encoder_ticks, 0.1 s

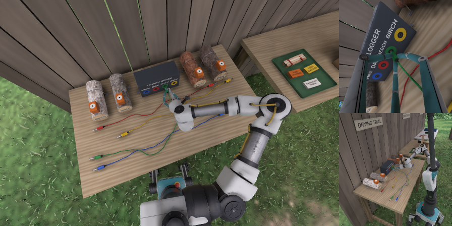R joints -53 140 63 129 -154 65 102, 693 -66 54, 89 19 -42, -41 -8 -91, 11, tips 0 -15 198, 9 6 199, -9 5 199. Torso joints 178. Base. Camera 241 -15 846, 35 -5 -93, -15 -99 0
1449,3638,2760,3512,297,2788,3205,11,0,-15,198,9,6,199,-9,5,199,178,0,0,2048

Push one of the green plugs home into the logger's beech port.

1451,3639,2760,3508,302,2784,3202,69,0,27,177,-43,-24,162,42,-25,162,178,0,0,2048
